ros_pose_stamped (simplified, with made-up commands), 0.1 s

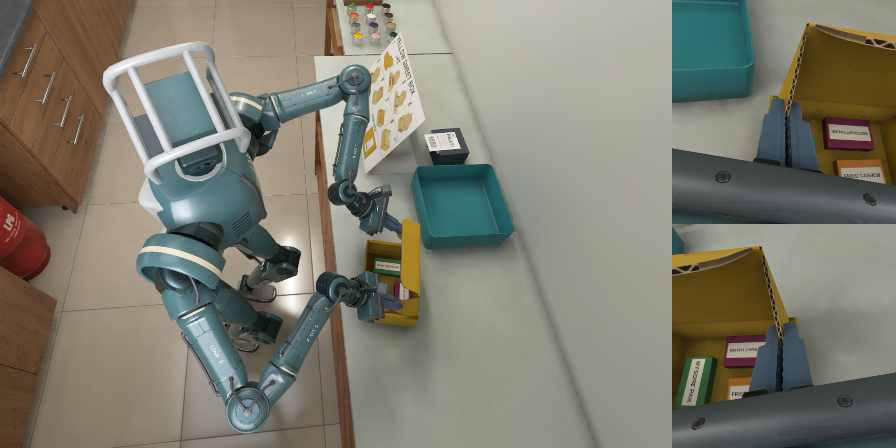R 541 -134 169, 79 17 -58, 25 -97 5, 2. L 521 86 169, 83 -1 -56, -2 -100 -2, 2. Base. Camera 398 -492 1142, -5 49 -87, 98 20 6
right_pose: {position: {x: 0.5410, y: -0.1340, z: 0.1695}, orientation: {x: -0.881, y: -0.124, z: -0.456, w: 0.034}}
right_gripper: {position: 0.0022}
left_pose: {position: {x: 0.5205, y: 0.0862, z: 0.1686}, orientation: {x: -0.882, y: 0.016, z: -0.471, w: 0.005}}
left_gripper: {position: 0.0019}
base: {forward: 0.0000, left: 0.0000, turn_left: 0.000}

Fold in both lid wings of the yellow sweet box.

right_pose: {position: {x: 0.5390, y: -0.1233, z: 0.1693}, orientation: {x: -0.886, y: -0.031, z: -0.463, w: 0.004}}
right_gripper: {position: 0.0000}
left_pose: {position: {x: 0.5205, y: 0.0817, z: 0.1652}, orientation: {x: -0.873, y: -0.047, z: -0.486, w: 0.016}}
left_gripper: {position: 0.0000}
